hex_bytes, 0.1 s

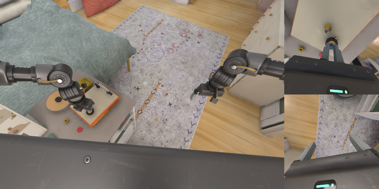R 364 618 337, 1 100 1, -100 1 8, 110. L -301 666 284, 0 100 0, 96 0 -29, 14. Base. Camera 753, 2 86 51, 100 -2 0

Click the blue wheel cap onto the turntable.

8008008008008008000007FB7FE83D800800800FFF800800800
